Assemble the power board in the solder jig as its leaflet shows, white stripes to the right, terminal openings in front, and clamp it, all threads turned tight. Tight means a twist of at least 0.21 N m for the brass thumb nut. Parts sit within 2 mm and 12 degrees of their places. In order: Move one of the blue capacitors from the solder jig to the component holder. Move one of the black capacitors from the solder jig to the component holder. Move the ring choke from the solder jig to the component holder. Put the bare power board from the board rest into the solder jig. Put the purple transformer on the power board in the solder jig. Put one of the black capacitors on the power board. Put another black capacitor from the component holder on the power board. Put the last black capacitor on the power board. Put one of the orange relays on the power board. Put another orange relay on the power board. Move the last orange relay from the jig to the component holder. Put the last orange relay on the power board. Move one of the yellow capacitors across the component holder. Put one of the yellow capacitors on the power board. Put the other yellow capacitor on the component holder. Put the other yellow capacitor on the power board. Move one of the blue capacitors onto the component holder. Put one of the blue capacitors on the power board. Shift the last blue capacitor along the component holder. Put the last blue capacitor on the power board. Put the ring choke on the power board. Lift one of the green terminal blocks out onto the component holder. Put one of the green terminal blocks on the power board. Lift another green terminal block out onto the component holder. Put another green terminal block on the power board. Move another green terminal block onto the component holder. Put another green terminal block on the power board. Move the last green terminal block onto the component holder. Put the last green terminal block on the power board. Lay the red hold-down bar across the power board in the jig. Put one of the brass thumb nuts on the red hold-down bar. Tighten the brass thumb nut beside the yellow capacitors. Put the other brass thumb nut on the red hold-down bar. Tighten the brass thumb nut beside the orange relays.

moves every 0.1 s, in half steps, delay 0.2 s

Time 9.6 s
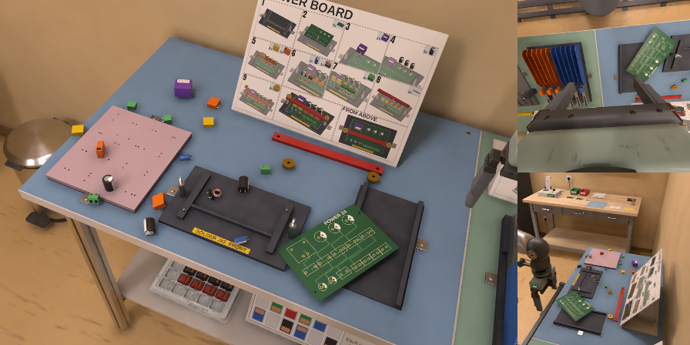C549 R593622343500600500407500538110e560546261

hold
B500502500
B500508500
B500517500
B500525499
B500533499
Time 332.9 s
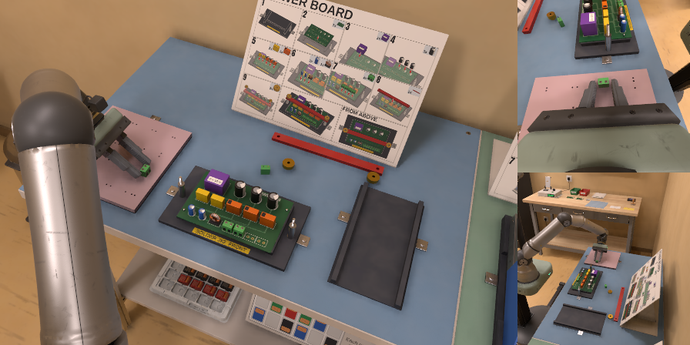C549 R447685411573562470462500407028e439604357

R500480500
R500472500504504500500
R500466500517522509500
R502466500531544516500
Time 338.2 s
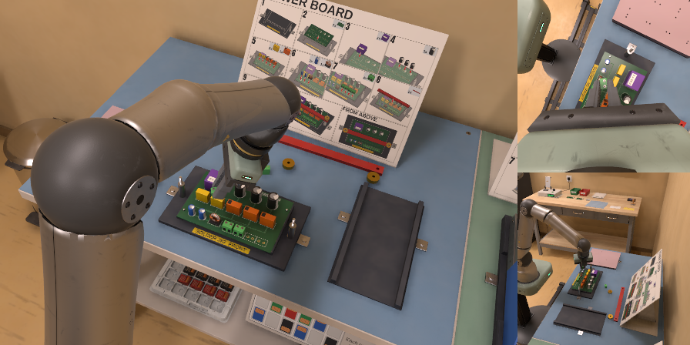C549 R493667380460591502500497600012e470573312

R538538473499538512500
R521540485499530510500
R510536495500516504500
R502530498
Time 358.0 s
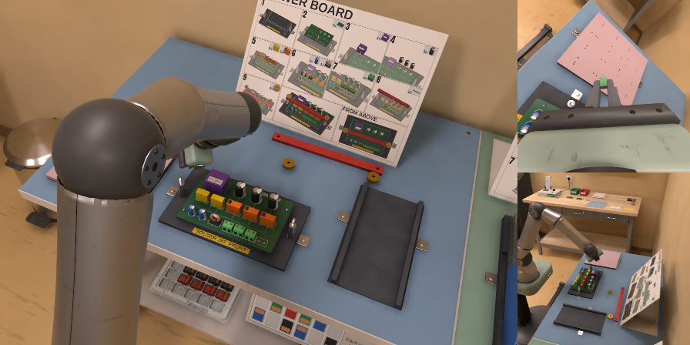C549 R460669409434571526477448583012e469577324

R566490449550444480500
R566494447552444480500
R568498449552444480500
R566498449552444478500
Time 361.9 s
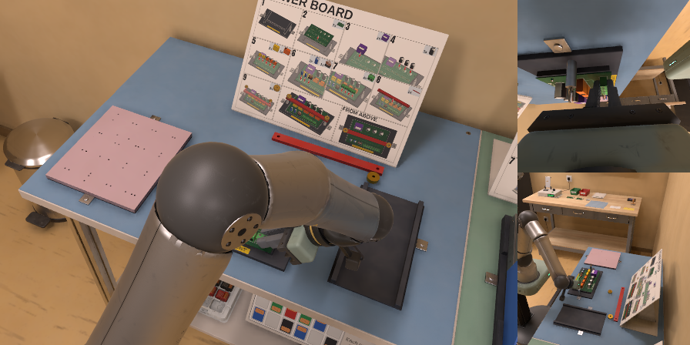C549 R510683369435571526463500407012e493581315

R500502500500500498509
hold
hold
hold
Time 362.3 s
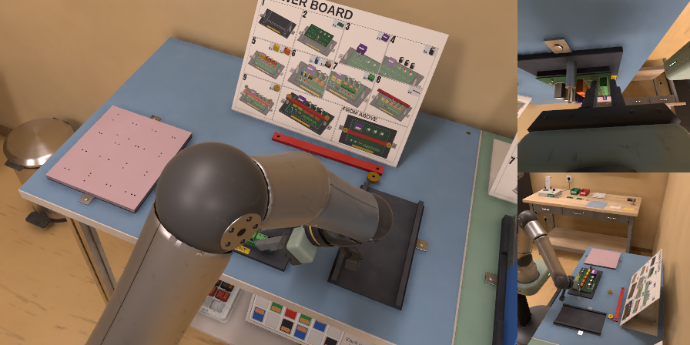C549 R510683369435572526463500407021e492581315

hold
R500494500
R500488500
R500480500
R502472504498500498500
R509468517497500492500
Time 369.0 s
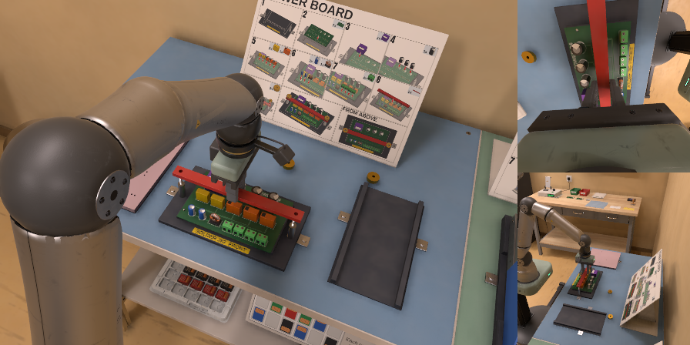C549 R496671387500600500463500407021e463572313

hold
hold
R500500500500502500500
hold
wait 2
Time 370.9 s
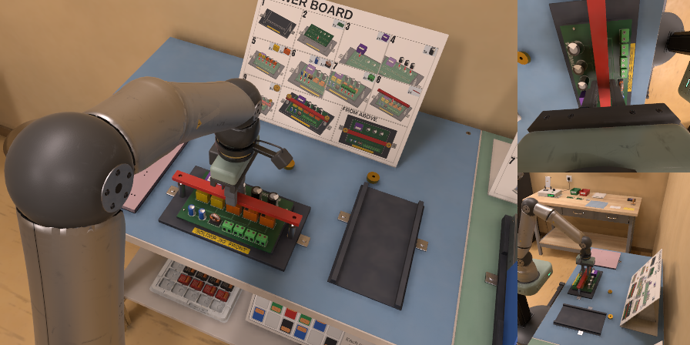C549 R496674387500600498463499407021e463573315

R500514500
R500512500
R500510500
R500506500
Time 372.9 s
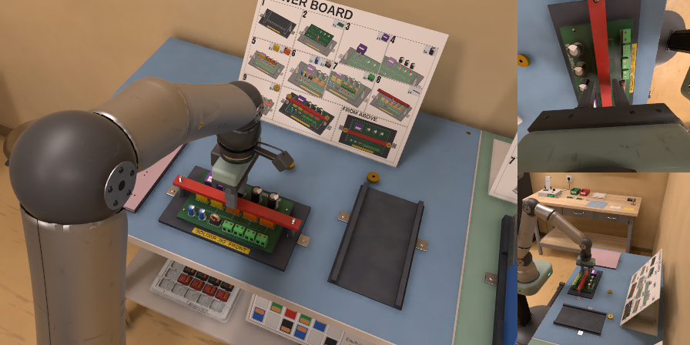C549 R497675388500600499460499408030e463574316

R555494570502538500500
R568500583502542498511e520544584
R574508592500544498500e523556594
R571516593502546500500e533564593
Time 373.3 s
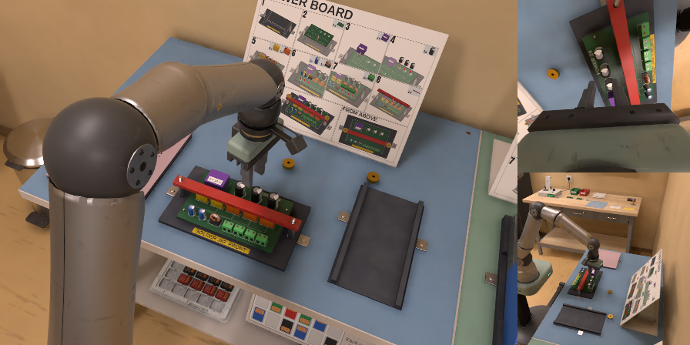C549 R509672403500600499435499424042e467580330

R562526579502542500500
R548532562502534500500
R531532540502526498500
R518530521502518498500
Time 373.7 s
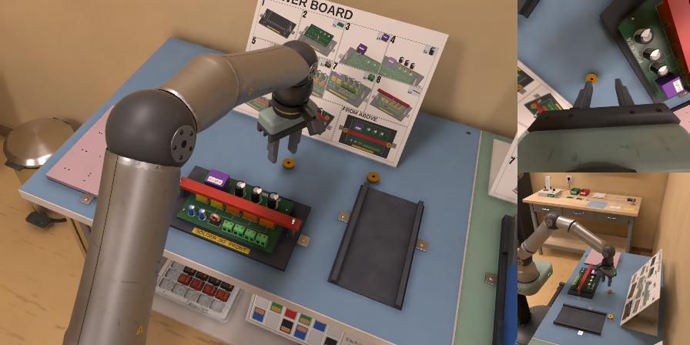C549 R522677420500600500415499448041e474594348

R507522509502510500500
R504516502
hold
hold
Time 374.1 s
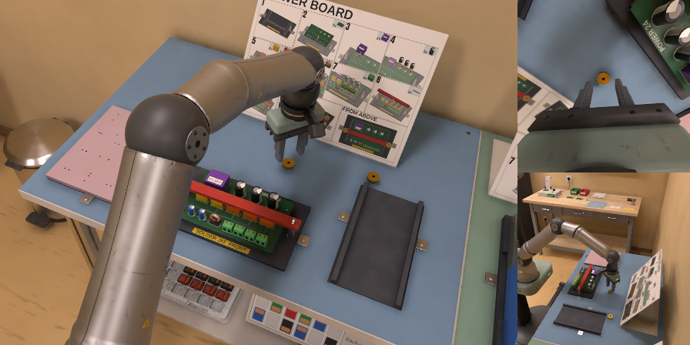C549 R525682423500600500410500456041e476598351

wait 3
R500508500500502500500
R500518500500504498500
R500528500
R498530500498502500500
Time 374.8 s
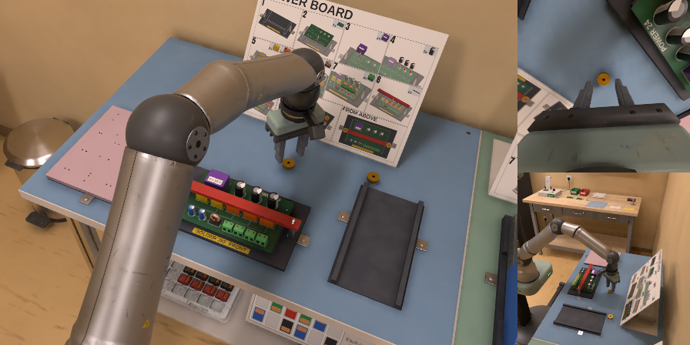C549 R525684423500600500410500456041e476598352

R500524500
R500514500
hold
hold
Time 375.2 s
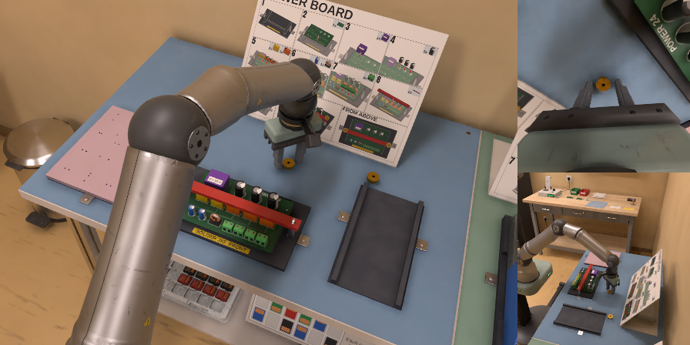C549 R525690423501600500409500458041e476600353

R500500500502500500460
hold
R500500500500500500500
hold
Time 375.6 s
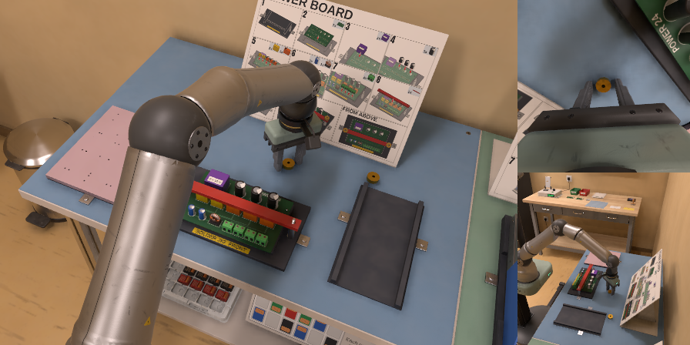C549 R525690423500600500409501458028e476600353

hold
hold
R500494500
R500488500500498500500
R498480498500492500500
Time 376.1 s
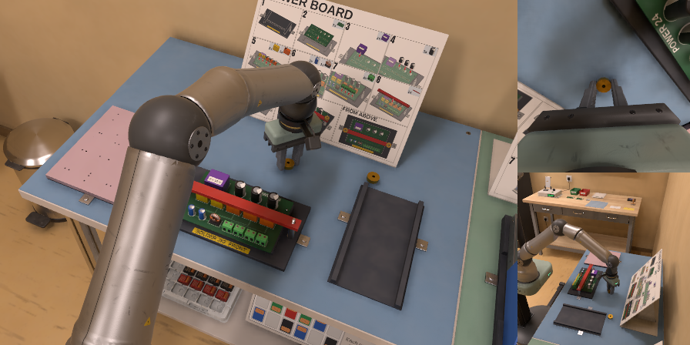C549 R525689423500600500409500458026e476600353

R494472498500486500500
R484460493500474500500
R473450488500462500500
R453444479498448500500
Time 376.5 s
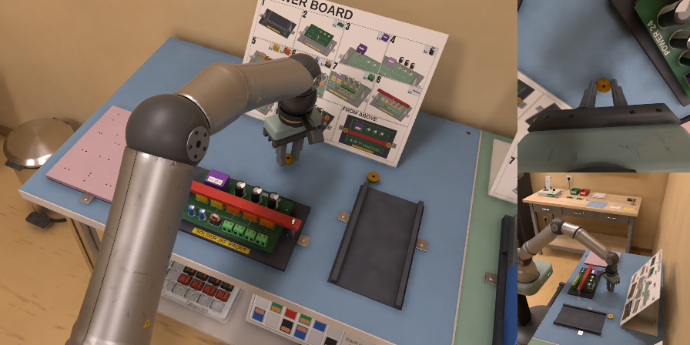C549 R523683422501600500415501447026e476597350

R436444471498434502500
R422452466500428502500e468452446
R418464464500428502500
R414474464498426500500
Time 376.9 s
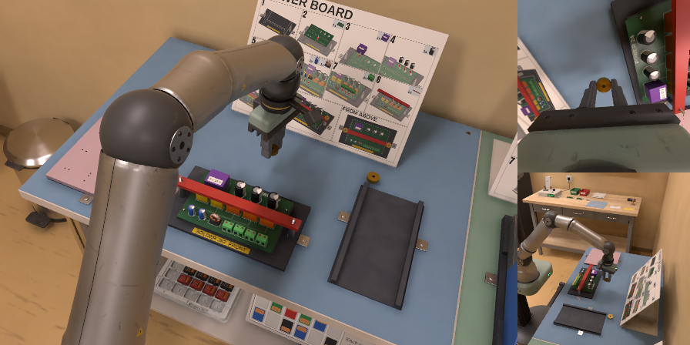C549 R510672416500600500449500414026e470586339

R415478462500426500500
R413484462500428502500
R415488462498428502500
R415494462498426502500
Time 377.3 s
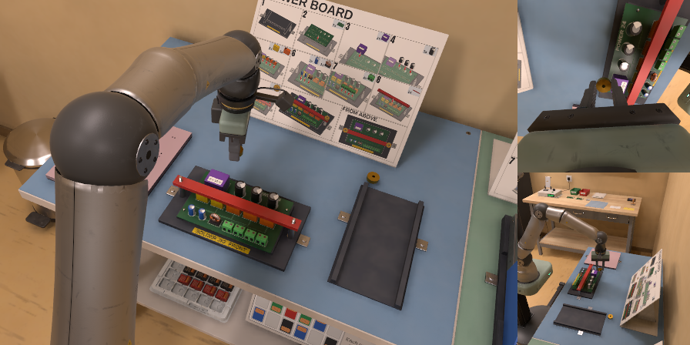C549 R491667408500600500503500400026e465578327

R419498462500428502500
R428502469500432502500
R438506473500436500500
R453510479500444500500
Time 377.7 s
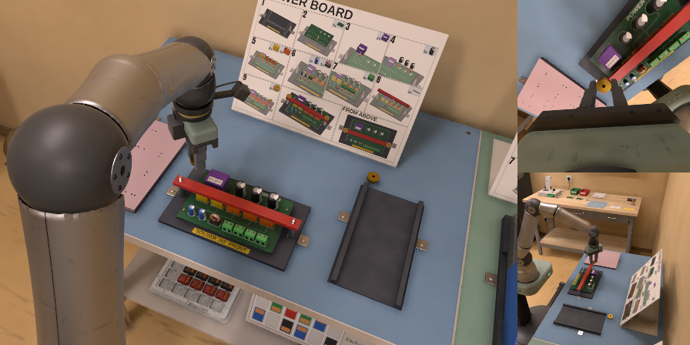C549 R475666401499600500550500413026e462575319

R471512486500456502500
R488512495500474502500
R496510498
R498506500500498500500
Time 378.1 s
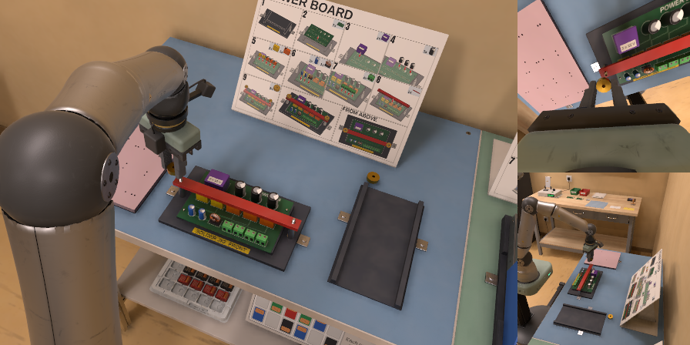C549 R466668397499600499579500439026e460573315

hold
hold
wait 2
R506502502
R514506505
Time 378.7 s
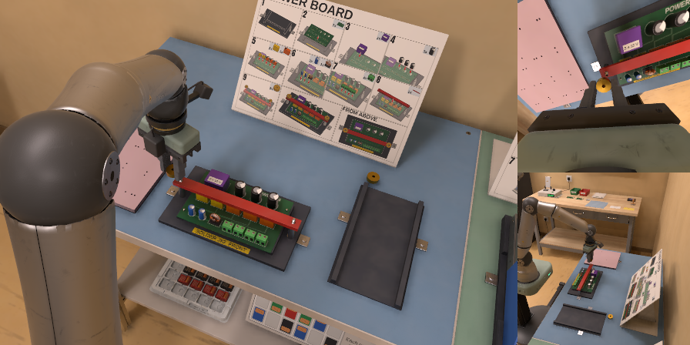C549 R466670397499600499580500440026e460573315

R514512505
R512514503502500498500
R506512502
R502508500
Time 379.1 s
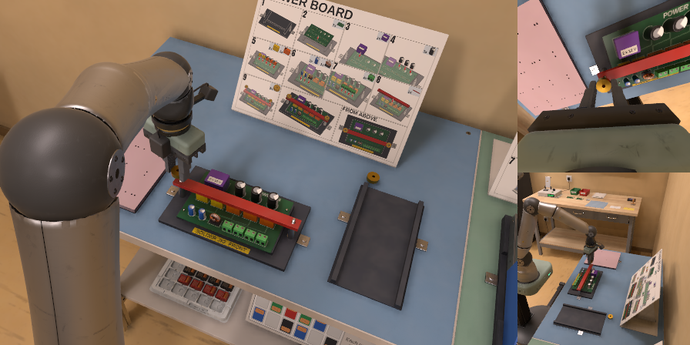C549 R468672398499600500580500440026e461574317

R500506500
R500508500
R500508500
R500506500
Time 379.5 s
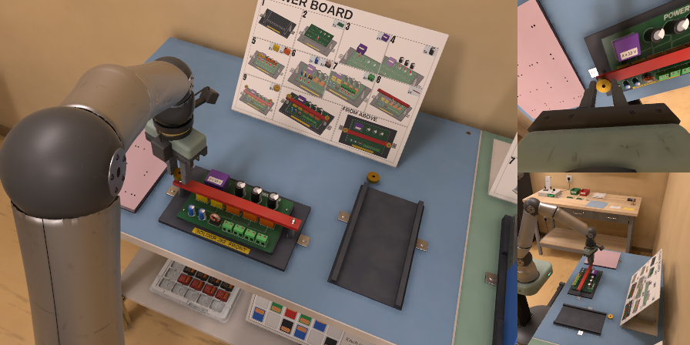C549 R469673398500600500580500440026e461574317

R500504500
hold
hold
R500500502500546500500
R500500502500592500500
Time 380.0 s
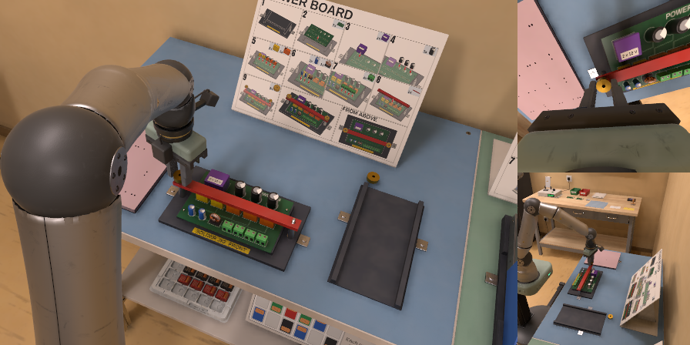C549 R469674398500600500580500440026e461574318

R500500500500606500500
R500500500500608500500e484500503
R500500500500608500500
R500500500500608500500
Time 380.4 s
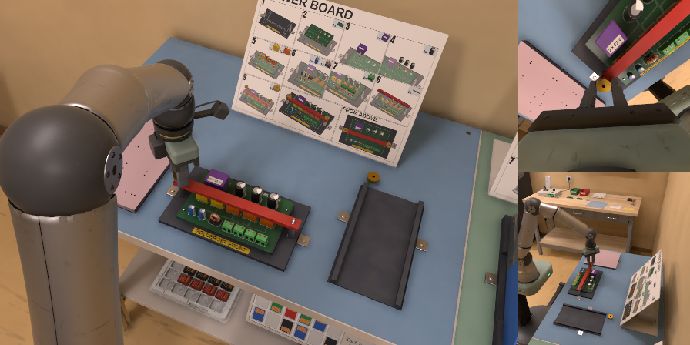C549 R469675398500600500527500404026e458574318

R500502500500608500500
R500502498500608500500
R500500498500608500500
R500500498500608500500
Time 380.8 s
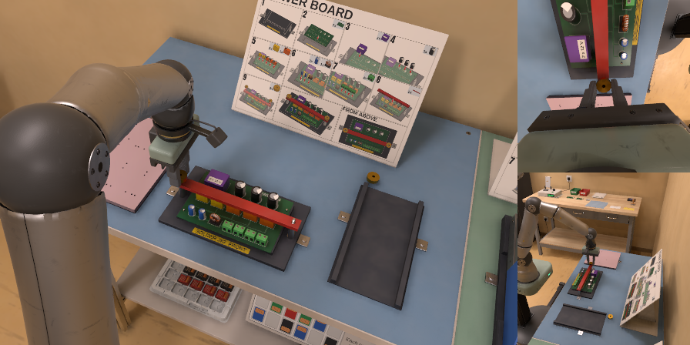C549 R469675398500600500447500415026e456574318

R500500498500608500500
R498500498500608500500
R498502498500608500500e482502503
R498502498500606502500
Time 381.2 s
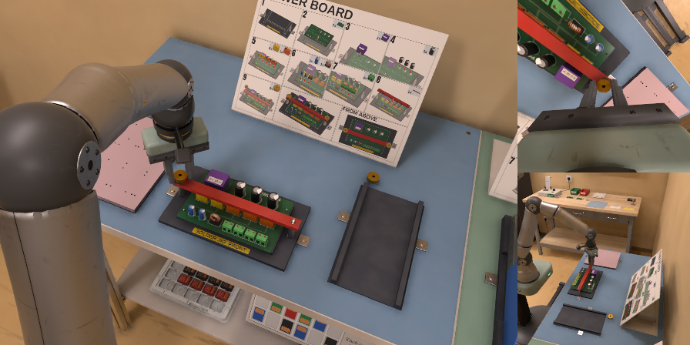C549 R469675398500600501402500481026e454574319

R498500498500608502500
R498500498500608500500
R496500498500608500500
R496500498500608502500
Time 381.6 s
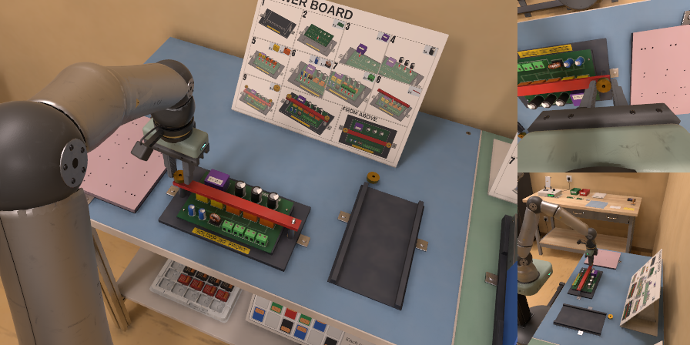C549 R469675398501600500414500551026e451575319

R496502498500608502500
R496502500500608500500
R496500500500608500500e476504504
R496500500502608500500
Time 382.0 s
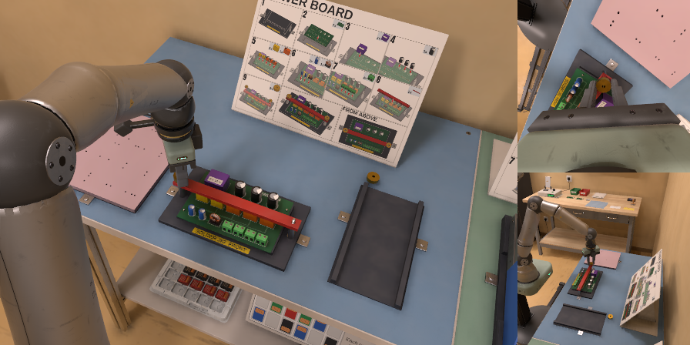C549 R469675398501600500480500598026e448575320

R496500500502606500500
R496502500502608502500
R498502502500608500500
R498502502500608500500
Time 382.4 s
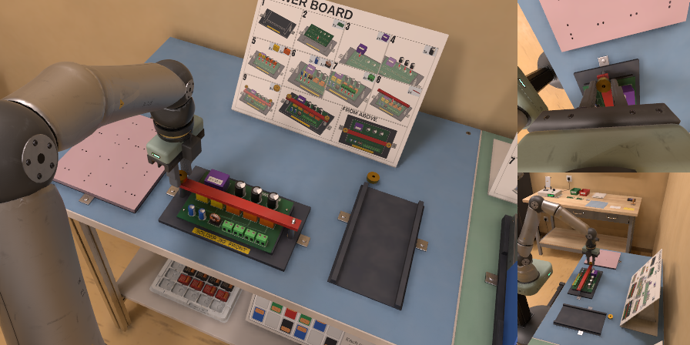C549 R469675398501600499566500575026e443576321

R498502502502608500500e469508508
R498500502502600500500
R498500502500562500500
hold
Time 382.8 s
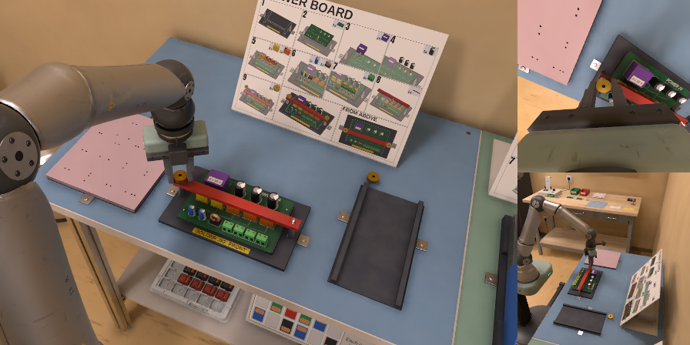C549 R469675398500600499599500512026e438577322

hold
hold
R500502502500500500510
R500502502500500500509
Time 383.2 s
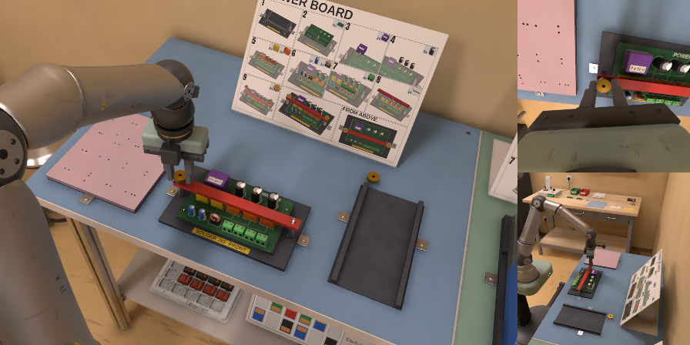C549 R469675398500600499599500484026e436578323

hold
hold
R500500500500474500500
R500500500500428500500
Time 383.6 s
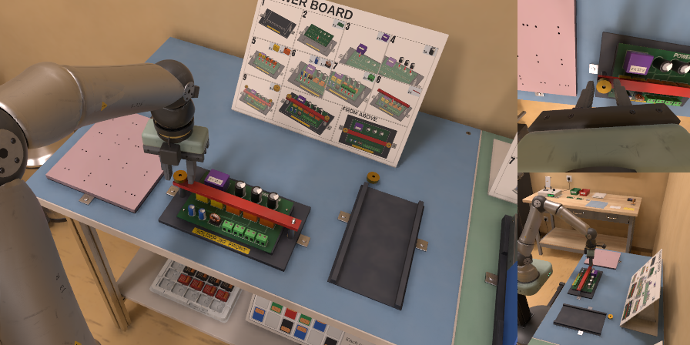C549 R469675398500600499599500484035e436578323

R500498500500396500500
R500500500500386500500
R500500500500386500500
R500500500500386500500
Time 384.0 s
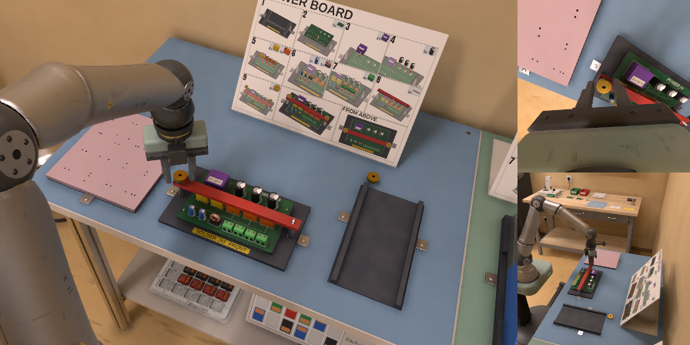C549 R469675398500600499591500541035e441576322

R500500500500386502500
R500500500500386502500
R500500500500388500500
R500498500500388500500
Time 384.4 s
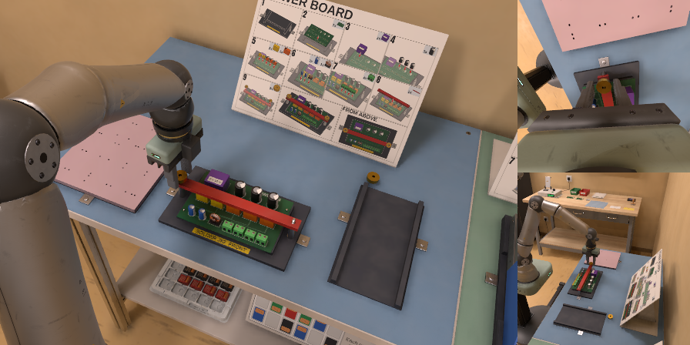C549 R469675398501600500537500593035e446575321

R500500500500386500500
R500500500500386500500e508500497
R498500500500386500500
R498500500500388500500
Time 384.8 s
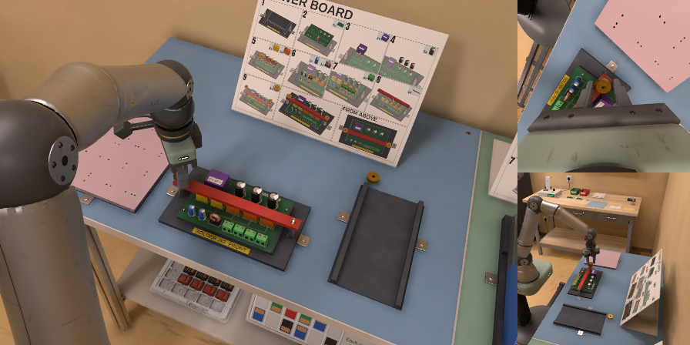C549 R469675398500600500443500582035e450575319

R502500500500388500500
R500500500500386500500
R500500500500386500500
R500500500500386500500
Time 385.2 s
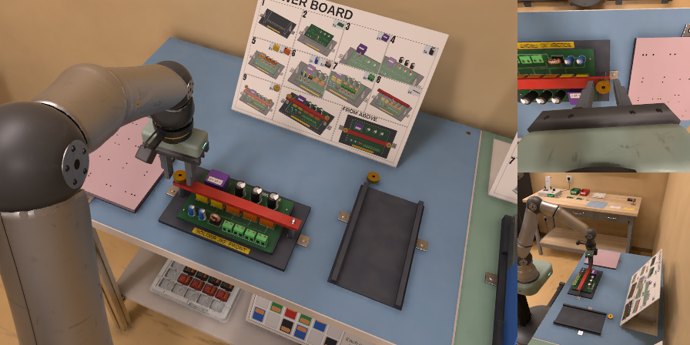C549 R469675398500600501400500510035e453574319

R500500500500388500500
R500500500500388500500
R500500500500386500500
R500500500500386500500
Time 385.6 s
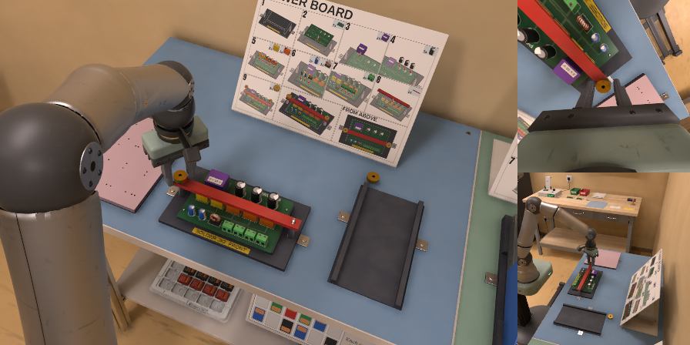C549 R469675398500600500421500438035e456574318

R500500500500386500500
R500500500500386500500
R500500500500412500500
R500500498500460500500
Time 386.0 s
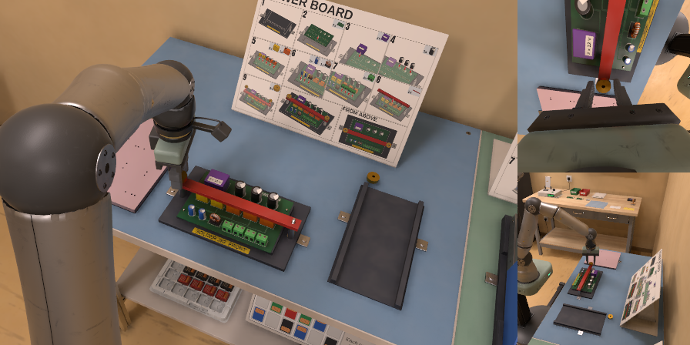C549 R469675398499600500508500400035e459574318

hold
R500500500
hold
R500500500500500500465
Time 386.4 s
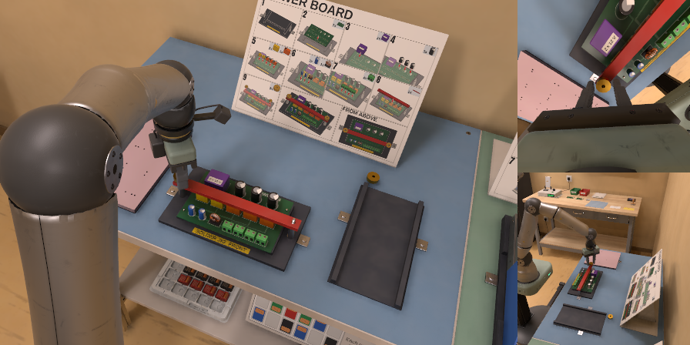C549 R469675398499600500536500407035e460574318

hold
hold
hold
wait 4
R500500500500526500500e490500501
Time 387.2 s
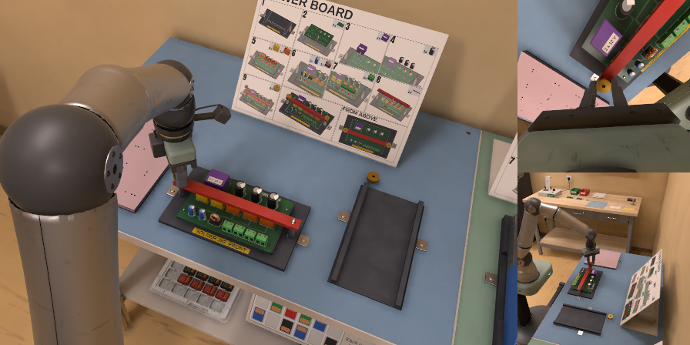C549 R469675398499600500536500407026e460574318

R500500500500572500500
R500500500500602500500
R500500500500612500500
R500500498500612500500
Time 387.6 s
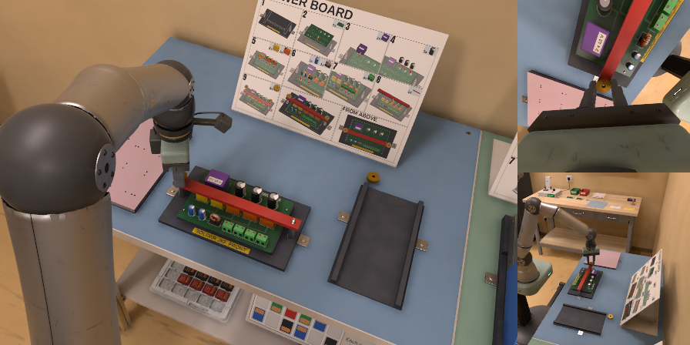C549 R469675398499600500500500400026e458574318

R500500498500612500500
R500500498500614500500
R500500498500614500500
R500500498500612500500
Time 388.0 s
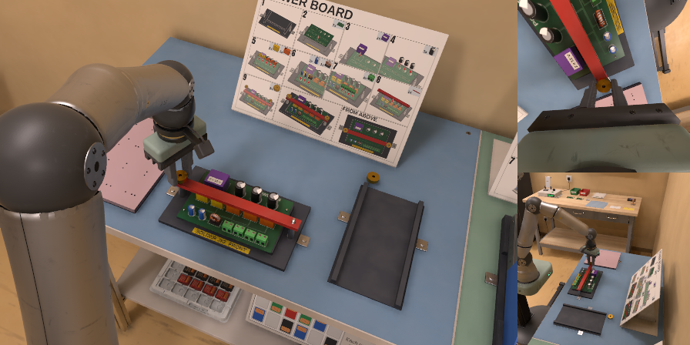C549 R469675398500600501418500443026e456574319

R498500498498612500500
R498500498498614500500e480502505
R498500498500612500500
R498500498500612500500
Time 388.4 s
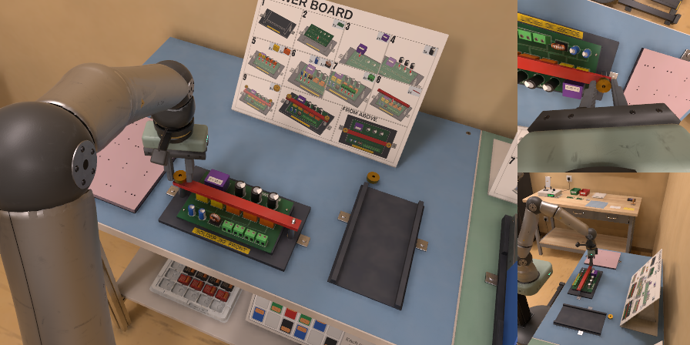C549 R469675398500600501404500526026e452574319

R498500498500614500500
R496500498500612502500
R496500498500612502500
R496500500500614500500
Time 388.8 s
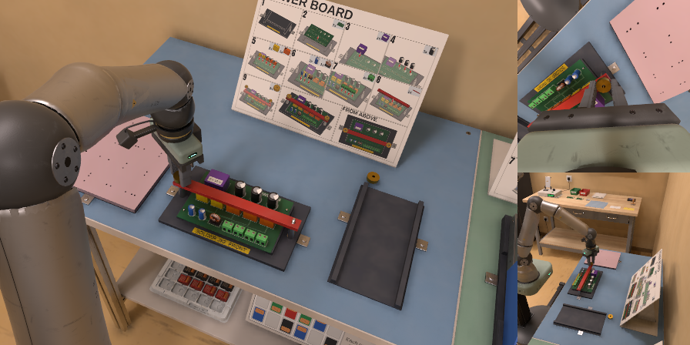C549 R469675398501600500448500585026e450575319

R496500500500612500500e475504506
R496500500500612502500
R496500500500612500500
R496500500500612500500
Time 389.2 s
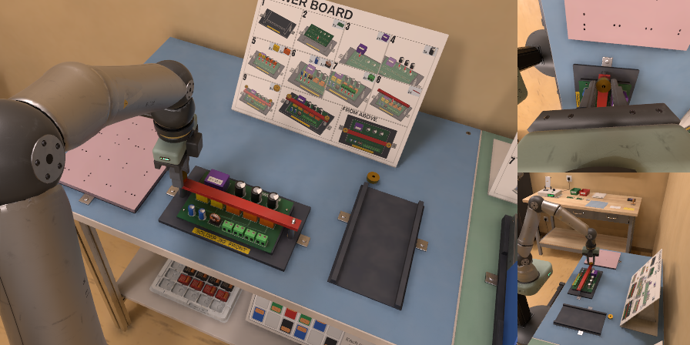C549 R469675398501600500531500595026e446575320

R498500502500612500500
R498500502502612500500
R498500502502614500500
R498500502500588500500
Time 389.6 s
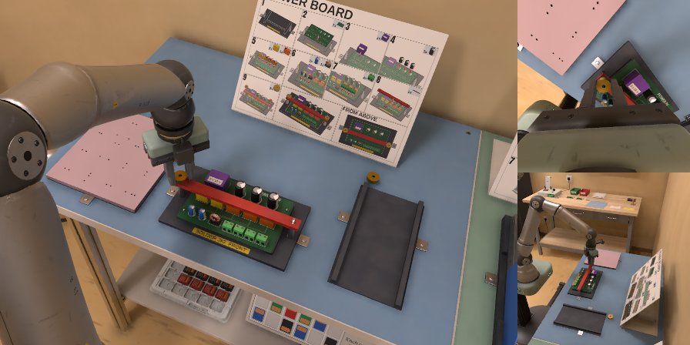C549 R469675398500600499593500538026e441577322

R498500502500540500500
hold
hold
R500500502500500500510
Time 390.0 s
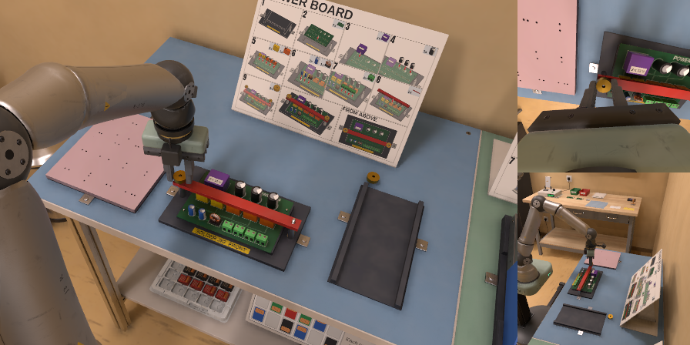C549 R469675398500600499599500488026e437578323

R500500502500500500509
hold
hold
R500500500500490500500
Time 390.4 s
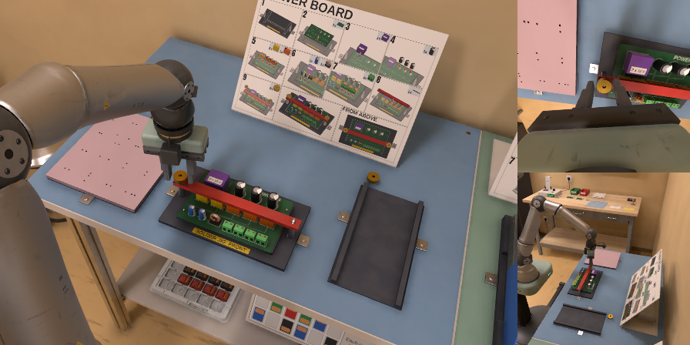C549 R469675398500600499599500487035e437578323

R500500500500450500500
R500500500500408500500e519494493
R500500500500390500500
R500500500500388500500
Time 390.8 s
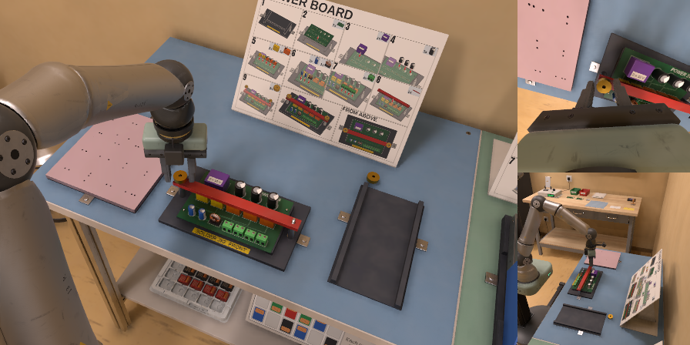C549 R469675398500600499597500524035e439577322

R500500500500388500500
R500500500500386500500
R500500500500386502500
R500500500500388502500
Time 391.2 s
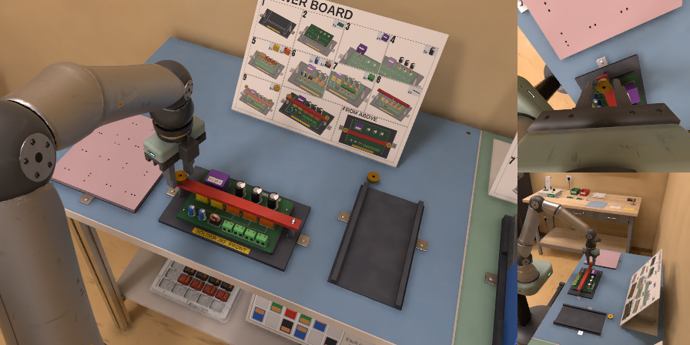C549 R469675398501600500544500590035e445576321

R500500500500388500500
R498500500500386500500
R500500500500386500500
R500500500500386500500
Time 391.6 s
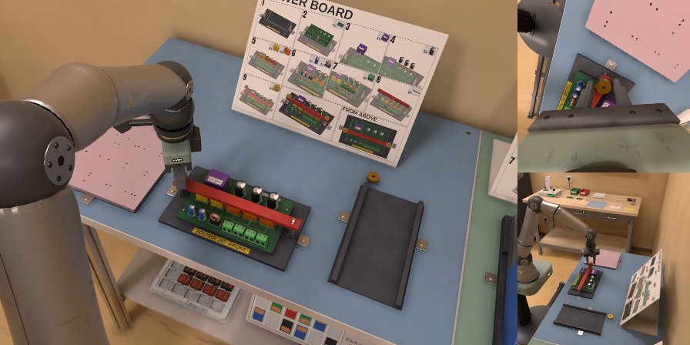C549 R469675398500600500470500595035e449575320

R500500500500386500500e508498499
R500500500500386500500
R500500500500386500500
R500500500500388500500
